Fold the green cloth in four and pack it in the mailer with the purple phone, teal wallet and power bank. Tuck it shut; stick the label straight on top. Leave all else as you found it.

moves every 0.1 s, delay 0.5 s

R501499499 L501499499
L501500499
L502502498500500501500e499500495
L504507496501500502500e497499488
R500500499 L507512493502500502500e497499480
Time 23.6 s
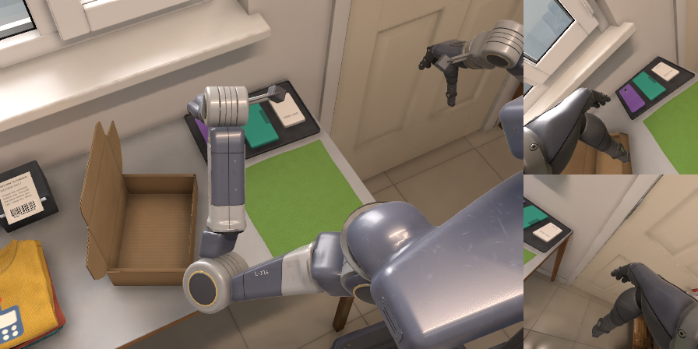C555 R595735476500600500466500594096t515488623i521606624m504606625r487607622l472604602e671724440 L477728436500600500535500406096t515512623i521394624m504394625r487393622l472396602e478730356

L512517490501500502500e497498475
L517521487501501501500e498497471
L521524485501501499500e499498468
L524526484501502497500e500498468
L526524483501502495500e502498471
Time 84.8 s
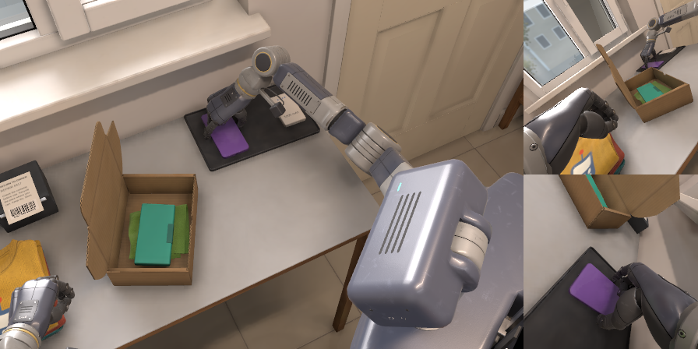C555 R475780479491598515410499456048t514505624i515593625m506543575r490540567l478539560e557744436 L408748355510590541507541409000t515457624i521447626m504448625r487449622l472447610e449741256

hold
Rt501505500
hold
hold
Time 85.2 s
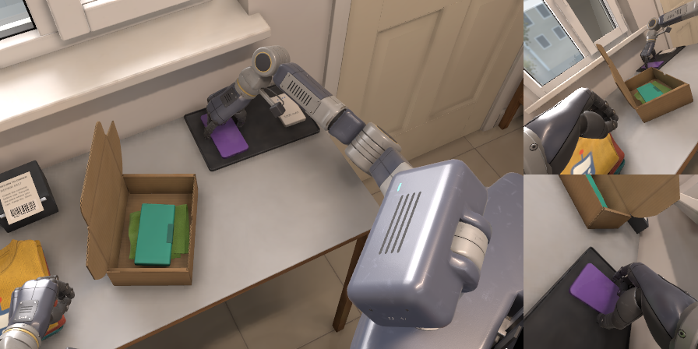C555 R475780479491598515410499456048t514506624i515594625m506543575r490540567l478539560e557744436 L408748355510590541507541409000t515457624i521447626m504448625r487449622l472447610e449741256

Ri500494501m500500499r500500499
Rt501513500i500485501m500500497r500500497l501500498
Rt502521498i501478500
Rt502524497i501478499m500500497r500500497l501500497
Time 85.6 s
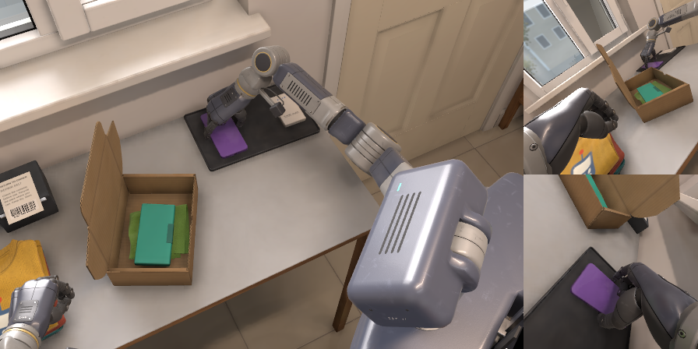C555 R475780479491598515410499456047t514507624i515594625m506543575r490540567l478539560e557744436 L408748355510590541507541409000t515457624i521447626m504448625r487449622l472447610e449741256

Rt502525497m500500497r500500497l501500497
Rt502524498m500500497r500500497
Ri502479499m500500497r500500497l500500498
Rm500500497r500500497l500500498
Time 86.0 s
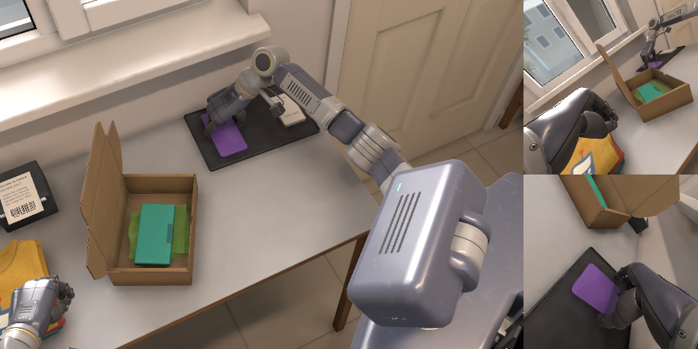C555 R474780479491598515410499456045t514507624i515590626m506544573r490540565l479539559e557744436 L408748355510590541507541409000t515457624i521447626m504448625r487449622l472447610e449741256

R501501499
R501498499m500500497r500501497l500501498
R501494499
R501489499m500500497l500501498
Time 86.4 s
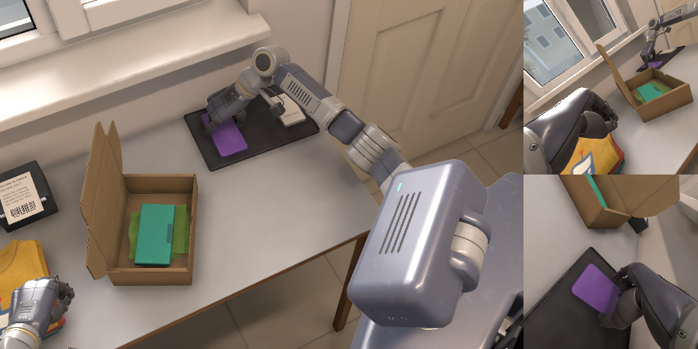C555 R475780479491598515410499456044t514508624i515589626m506544569r490540561l479539556e557744436 L408748355510590541507541409000t515457624i521447626m504448625r487449622l472447610e449741256

R501485499
R501483498t502524497m500501498r499501499l500501498
R502481497e503492505
R503477493
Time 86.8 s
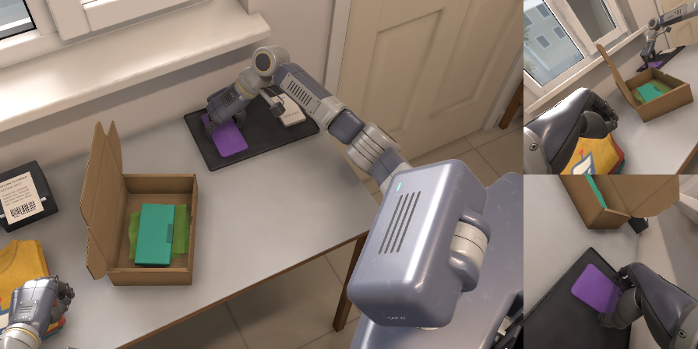C555 R475780479491599515410499456043t514508624i516589626m506544566r490540558l479540553e557744436 L408748355510590541507541409000t515457624i521447626m504448625r487449622l472447610e449741256

R503472487500501500500r500501499
R499473474500504500500
R496479461500507500500
R493486452500508500500
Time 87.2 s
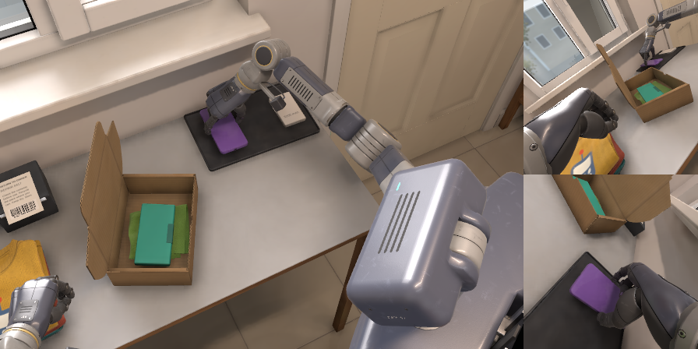C555 R475774479491599515410498456043t514509624i516589626m506544563r490541557l478541551e557743437 L408748355510590541507541409000t515457624i521447626m504448625r487449622l472447610e449741256

R491491448500509500500
R490494447500510500500e499513491
R489494447500510500500e496509493
R490493447499510500500e491507493
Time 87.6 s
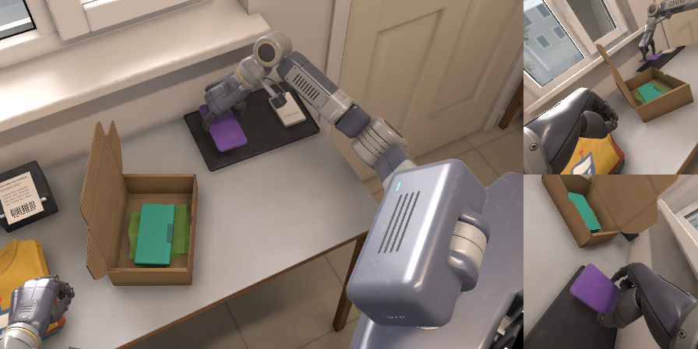C555 R475763470492598515408498460044t514509624i516590626m506545563r490542556l478541551e560742438 L408748355510590541507541409000t515457624i521447626m504448625r487449622l472447610e449741256

R490493447499510500500e486506494
R490494447499509500500e482503494
R489494448500509500500e477500495
R484495450500509500500e470496494
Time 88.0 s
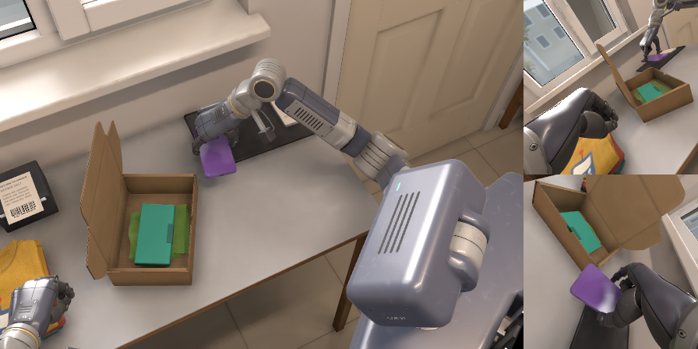C555 R471759448494598517403499474044t514509624i516590626m506545563r490542556l478541551e562749434 L408748355510590541507541409000t515457624i521447626m504448625r487449622l472447610e449741256

R478496454499509500500e464493493
R468499468500506500500e463490492
R462502482500503500500e466488492
R464503492e474489493
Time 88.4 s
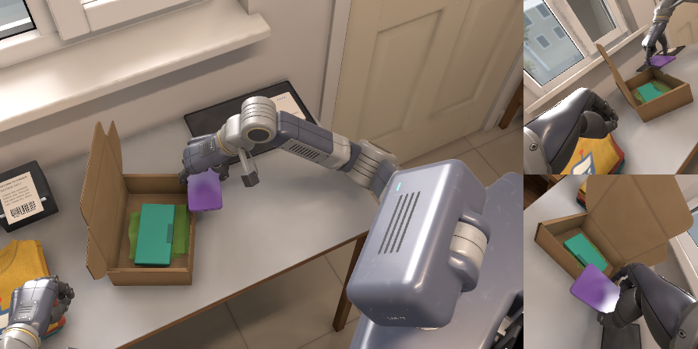C555 R466757424496598517401499488044t514509624i516590626m506545563r490542556l478541551e556752431 L408748355510590541507541409000t515457624i521447626m504448625r487449622l472447610e449741256

R471503497e481491494
R480502499500500501500e487494496
R487501500
R494500501
